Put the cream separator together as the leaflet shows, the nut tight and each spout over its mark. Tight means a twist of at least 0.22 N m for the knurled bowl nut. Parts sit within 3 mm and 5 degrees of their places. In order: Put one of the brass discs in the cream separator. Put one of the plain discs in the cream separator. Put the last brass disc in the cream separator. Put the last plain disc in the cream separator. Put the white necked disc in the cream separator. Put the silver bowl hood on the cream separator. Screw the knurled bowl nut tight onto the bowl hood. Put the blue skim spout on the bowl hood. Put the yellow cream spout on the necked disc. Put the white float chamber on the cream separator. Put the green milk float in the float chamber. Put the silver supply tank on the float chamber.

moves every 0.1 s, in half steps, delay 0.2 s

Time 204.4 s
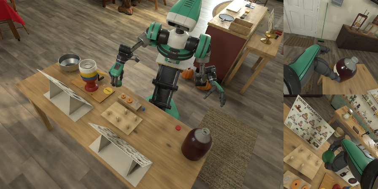C548 R481703458500600500452500412046t515515624i524575625m506576625r490543556l478542551e489709545 L640709435462559429412500547096t515512623i521394624m504394625r487393622l472396602e655751527

hold
Rt500513498m500494499 B500497496
B498489487
R497500502 B496478476
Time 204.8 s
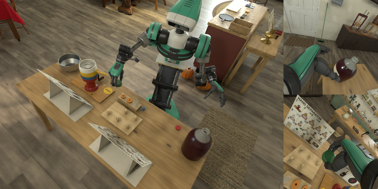C548 R481703458500600500452500412046t516514624i524575625m506575625r490543556l478542551e489708545 L640709435462559429412500547096t515512623i521394624m504394625r487393622l472396602e655751527

B493467465
B491459456
B490453450
B489450446
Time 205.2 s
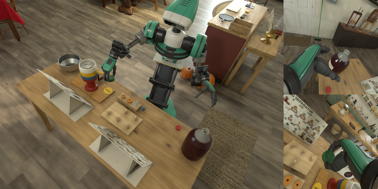C548 R464703472500600501445500416046t515515624i524576625m507576626r490543556l478542551e480708555 L620709436456559432416499554096t515512623i521394624m504394625r487393622l472396602e644751527

B489449445
B489451447
B491456452
B492462459
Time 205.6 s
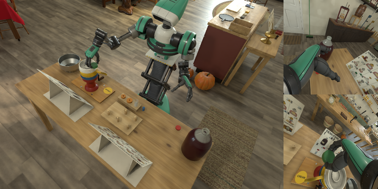C548 R430703505500600500433500426046t515515624i524576625m507576626r490543556l478542551e460708584 L580709446447559439425500566096t515512623i521394624m504394625r487393622l472396602e619751532

B494471468
B496481479
hold
hold
